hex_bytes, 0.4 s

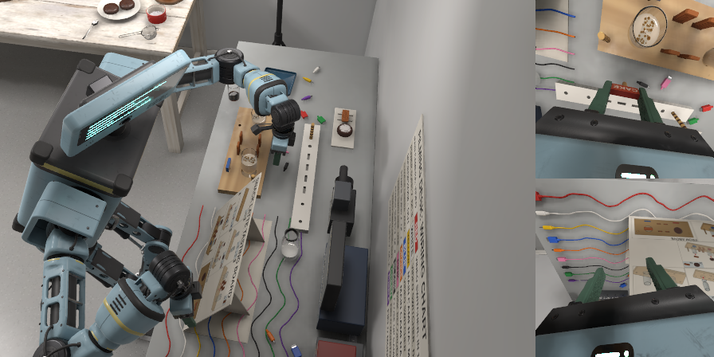R -163 1257 517, 13 99 0, -11 1 99, 72. L 65 1343 1086, -8 100 2, 14 0 99, 45. Base. Camera 1492, 2 80 59, 100 -2 0

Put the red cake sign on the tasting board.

800800800800800800588B5EBF87E580380181D9D5800800800
